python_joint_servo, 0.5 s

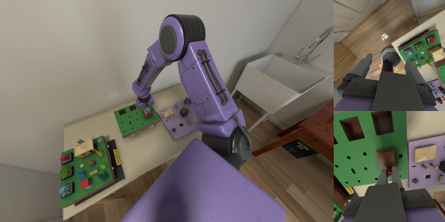R joints 135 10 3 103 -7 -39 34, 498 -273 133, 0 0 -100, -27 -96 0, 17. L joints 153 85 46 117 54 132 -167, 400 390 341, 0 0 -100, 50 -87 0, 94. Torso joints 831. Base. Head -45 53. Camera 103 -53 718, 42 -43 -80, -71 -70 0
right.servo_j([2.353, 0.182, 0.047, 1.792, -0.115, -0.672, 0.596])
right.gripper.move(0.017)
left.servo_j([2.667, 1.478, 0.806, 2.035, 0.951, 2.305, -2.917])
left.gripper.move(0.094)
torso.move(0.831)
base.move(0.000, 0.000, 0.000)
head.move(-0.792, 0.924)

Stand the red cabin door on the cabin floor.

right.servo_j([2.312, 0.178, 0.047, 1.776, -0.123, -0.643, 0.588])
right.gripper.move(0.000)
left.servo_j([2.663, 1.471, 0.806, 2.031, 0.959, 2.297, -2.912])
